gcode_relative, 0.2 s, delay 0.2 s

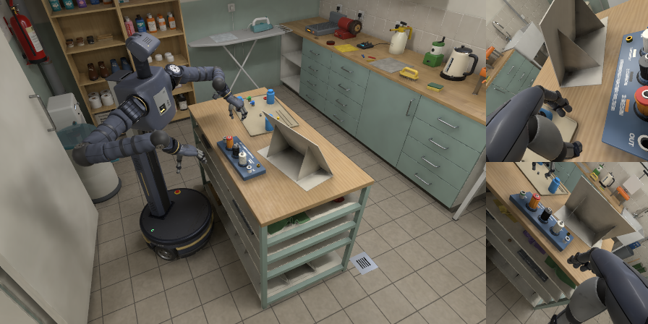R 432 -363 1093, 0 0 -100, 56 83 0, 96, tips 15 -12 123, 21 106 124, 4 106 125, -13 107 122, -28 104 102. L 467 202 1009, 2 -1 -100, -100 3 -2, 49, tips 15 -15 125, 23 -79 126, 6 -79 126, -10 -41 66, -22 -39 59. Base. Camera 994 -1260 1930, -26 73 -63, 96 29 -5

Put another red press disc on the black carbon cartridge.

T2 G91 G1 X2.9 Y47.7 Z0.8 A-0.1 B0.1 C3.1 S49.3
